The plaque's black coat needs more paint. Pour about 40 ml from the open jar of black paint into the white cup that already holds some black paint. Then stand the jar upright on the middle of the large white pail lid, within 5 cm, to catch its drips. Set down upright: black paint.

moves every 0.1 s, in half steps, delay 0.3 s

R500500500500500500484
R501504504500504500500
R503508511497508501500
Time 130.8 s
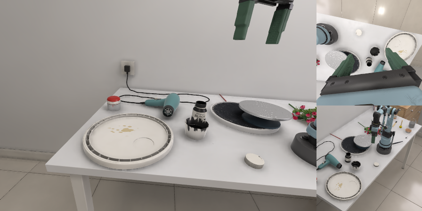C523 R557495349497600494405496470094

R506518527495518503500
R509528543493530502500
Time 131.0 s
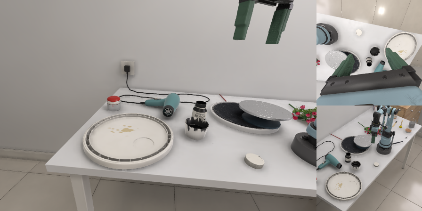C523 R557495349497600494405496470094

R512538554492538504500
R512540559492542504500
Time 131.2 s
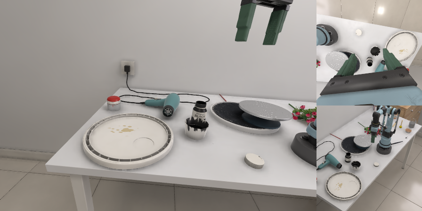C523 R557496350497600493404495473078

R512542561491544503500
R511542563491544503500
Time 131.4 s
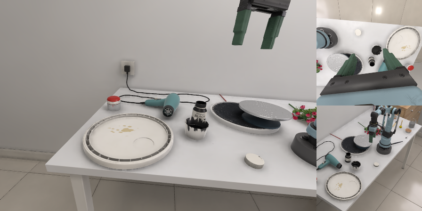C523 R558499355495599491401494484078

R511544563490544505500
R510544560492542504500
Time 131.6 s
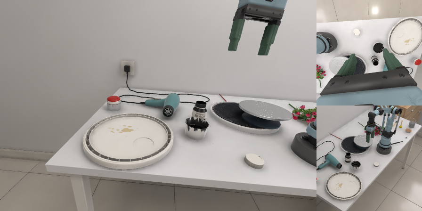C523 R559502359493599489400492495078

R510544560492542504500
R510546560492542504500
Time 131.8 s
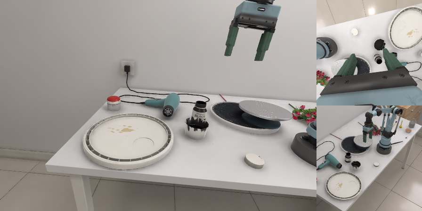C523 R560506365490599487401491510078

R508546559492544504500
R506548559491544503500
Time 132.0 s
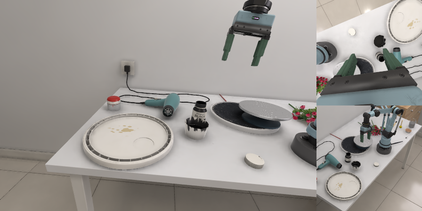C523 R561511372486598486404490527078

R506548559491544503500
R506550559491542503500
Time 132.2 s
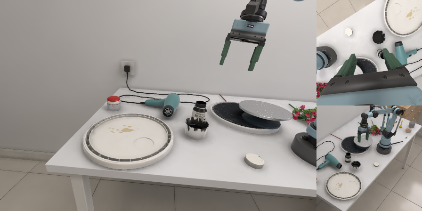C523 R562515378482597485409490541078

R503552554492542504500
R501554553492542504500
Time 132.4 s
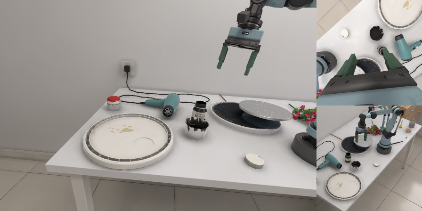C523 R563520383479597484416491554078

R500556551492544504500
R498558550492544506500
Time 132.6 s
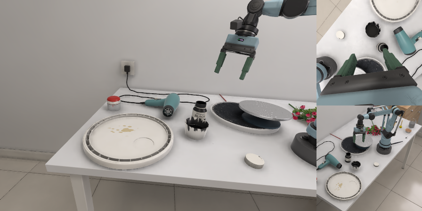C523 R563524388477596485423491563078

R496562545492544506500
R491566541491542503500
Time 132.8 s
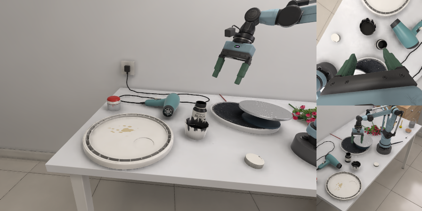C523 R563530394472595486435493576078

R485566533491542503500
R482566523492540504500
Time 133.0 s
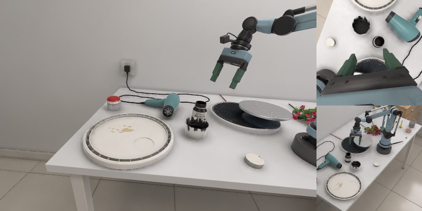C523 R563534397470594487444494583078

R485556514494534504500
R487540506495524503500
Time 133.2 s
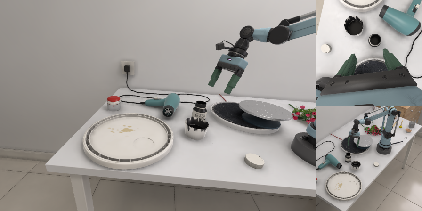C523 R562542402466593488459496591078

R491522501497514501500
R496510501
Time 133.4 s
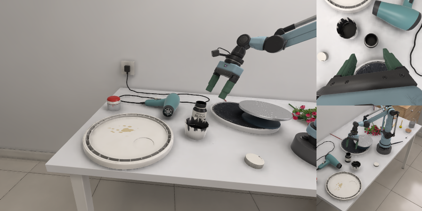C523 R560549404463592491472498596078

R500504500500502500500
R500500500
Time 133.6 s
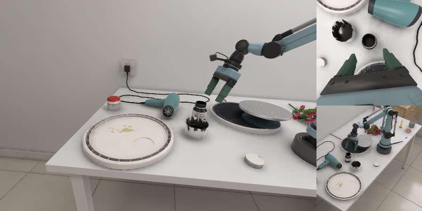C523 R559552405462592492479500598078

hold
R498502499
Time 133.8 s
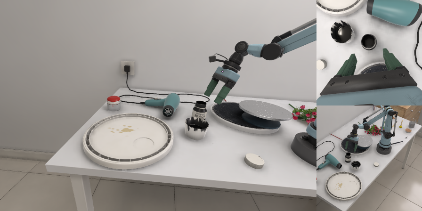C523 R559553405461592493481500598078

R494510498
R486522498
R472540497501500498500
